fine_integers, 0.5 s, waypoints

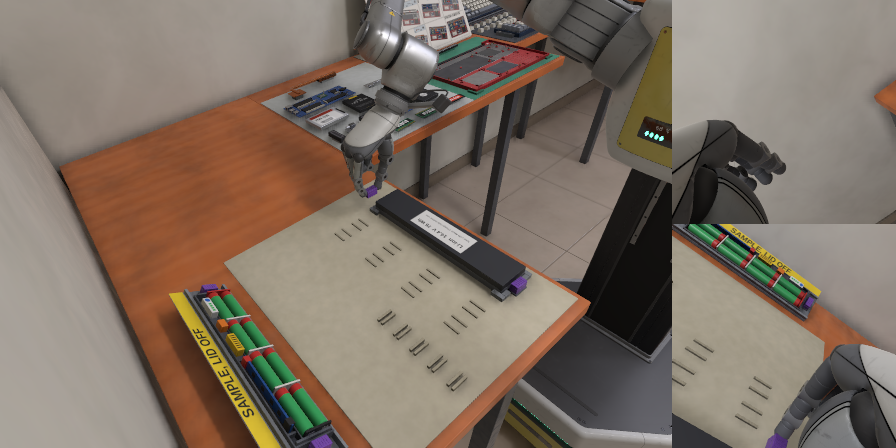R 518 -363 56, 2 0 -100, 100 -8 2, 9, tips 16 33 134, 17 68 136, 7 48 68, -11 46 60. L 624 298 307, 0 0 -100, -100 0 0, 104, tips 9 10 133, 25 -112 135, 6 -113 135, -11 -113 131. Base. Camera 930 140 530, -41 -64 -65, -79 61 -10
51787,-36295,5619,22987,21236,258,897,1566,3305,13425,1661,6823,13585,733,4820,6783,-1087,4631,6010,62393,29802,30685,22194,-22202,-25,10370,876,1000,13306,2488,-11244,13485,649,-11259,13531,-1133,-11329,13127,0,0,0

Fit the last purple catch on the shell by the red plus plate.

48646,-36096,3939,23040,21296,109,0,1669,4419,13121,1843,5679,13265,727,4808,6775,-1083,4553,6077,62437,29890,30639,22207,-22209,-14,10370,876,1000,13306,2488,-11244,13485,649,-11259,13531,-1133,-11329,13127,6,-31,-1
